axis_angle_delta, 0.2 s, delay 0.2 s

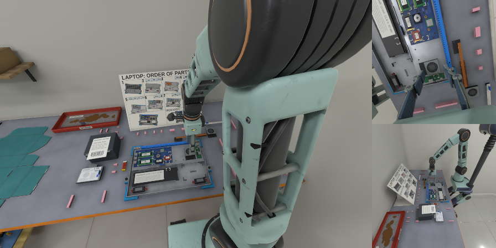R 397 45 860, 1 0 -100, 100 1 1, 58. Base. Camera 1 123 1384, 71 -10 -69, -14 -99 0

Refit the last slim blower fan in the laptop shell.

position: 5.0 -5.5 0.8; rotation: -0.01 0.82 -0.57 0.1
base: 0.0 0.0 0.0
